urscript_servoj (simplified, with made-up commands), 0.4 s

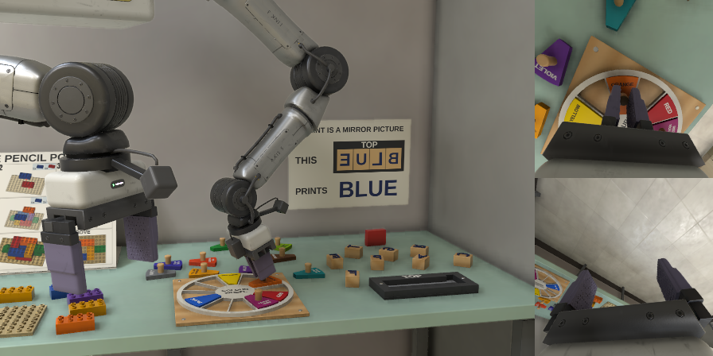R joints 50 21 -72 74 -125 78 22, 550 -104 233, 2 6 -100, 45 -89 -5, 94. L joints 24 48 -106 98 15 -70 -2, 160 339 45, 3 38 -92, 100 -6 1, 14. Torso joints 601. Base. Camera 1134 -282 413, -83 54 -15, 54 84 -1
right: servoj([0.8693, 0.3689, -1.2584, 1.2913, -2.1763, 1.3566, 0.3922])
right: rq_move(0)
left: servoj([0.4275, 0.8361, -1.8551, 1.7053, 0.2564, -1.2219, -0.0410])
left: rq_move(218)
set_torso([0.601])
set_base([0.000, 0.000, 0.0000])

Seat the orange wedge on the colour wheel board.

left: servoj([0.4249, 0.8311, -1.8542, 1.6944, 0.2563, -1.2159, -0.0414])
left: rq_move(255)
set_base([0.000, 0.000, -0.0002])
